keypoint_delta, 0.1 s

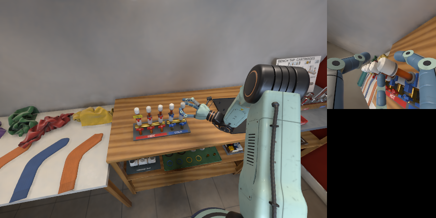R 121 510 547, -82 1 58, 2 100 0, 51, tips 0 -31 146, 30 17 146, -30 17 147. Base. Head -11 45. Camera 1561, 0 71 71, 100 0 0

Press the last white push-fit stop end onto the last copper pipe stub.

R512498491500504500500495500t500499500i499499500m501500500 B500500500 E501500
